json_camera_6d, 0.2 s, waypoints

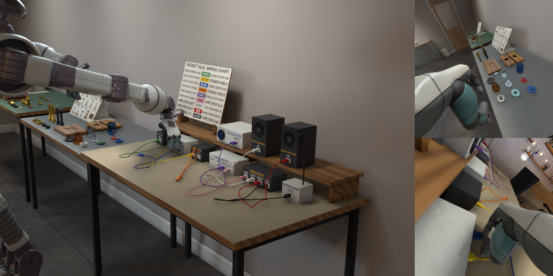R -179 74 2633, -11 96 25, 37 27 -89, 0, tips 21 47 134, 28 63 135, 9 54 88. L -729 -212 2867, 20 90 39, 59 21 -78, 11, tips 24 -36 133, 26 -80 135, 8 -54 93. Base. Camera 1571, 0 -97 -26
{"right": {"position": [-0.179, 0.074, 2.633], "rotation": [0.924, 0.003, 0.382, 0.367, 0.271, -0.890], "gripper": 0.000, "thumb": [0.021, 0.047, 0.134], "index": [0.028, 0.063, 0.135], "middle": [0.009, 0.054, 0.088]}, "left": {"position": [-0.729, -0.212, 2.867], "rotation": [0.784, -0.382, 0.489, 0.588, 0.206, -0.782], "gripper": 0.011, "thumb": [0.024, -0.036, 0.133], "index": [0.026, -0.080, 0.135], "middle": [0.008, -0.054, 0.093]}, "base": [0.000, 0.000, 0.000]}

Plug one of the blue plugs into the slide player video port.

{"right": {"position": [-0.175, 0.073, 2.636], "rotation": [0.925, -0.004, 0.379, 0.367, 0.265, -0.892], "gripper": 0.001, "thumb": [0.025, 0.052, 0.131], "index": [0.028, 0.060, 0.133], "middle": [0.009, 0.054, 0.088]}, "left": {"position": [-0.730, -0.213, 2.867], "rotation": [0.786, -0.386, 0.483, 0.584, 0.208, -0.785], "gripper": 0.011, "thumb": [0.024, -0.036, 0.133], "index": [0.025, -0.080, 0.136], "middle": [0.008, -0.054, 0.093]}, "base": [0.000, 0.000, 0.000]}
